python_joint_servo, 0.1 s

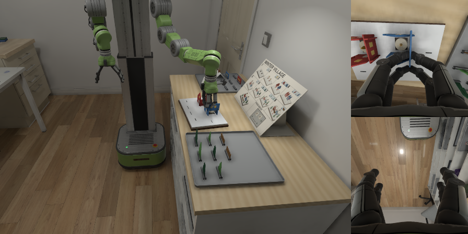R joints -14 -50 90 78 105 165 29, 367 -125 1006, 0 0 -100, 0 100 0, 126, tips 18 -74 147, 18 74 147, -18 74 147, -18 -74 147. L joints 23 32 33 36 133 124 -60, 600 429 948, 0 6 -100, 99 11 0, 0, tips 18 7 146, 18 -5 146, -18 -4 146, -18 5 145. Torso joints 774. Base. Camera 1531 128 1524, -82 10 -57, 11 99 3
right.servo_j([-0.248, -0.864, 1.562, 1.365, 1.835, 2.872, 0.512])
right.gripper.move(0.126)
right.move_thumb(0.018, -0.074, 0.147)
right.move_index(0.018, 0.074, 0.147)
right.move_middle(-0.018, 0.074, 0.147)
right.move_ring(-0.018, -0.074, 0.147)
left.servo_j([0.393, 0.550, 0.581, 0.628, 2.330, 2.159, -1.049])
left.gripper.move(0.000)
left.move_thumb(0.018, 0.007, 0.146)
left.move_index(0.018, -0.005, 0.146)
left.move_middle(-0.018, -0.004, 0.146)
left.move_ring(-0.018, 0.005, 0.145)
torso.move(0.774)
base.move(0.000, 0.000, 0.000)

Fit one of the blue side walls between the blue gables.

left.servo_j([0.392, 0.551, 0.559, 0.633, 2.348, 2.130, -1.030])
left.move_thumb(0.018, -0.017, 0.131)
left.move_index(0.018, 0.029, 0.123)
left.move_middle(-0.018, 0.029, 0.122)
left.move_ring(-0.018, -0.026, 0.123)
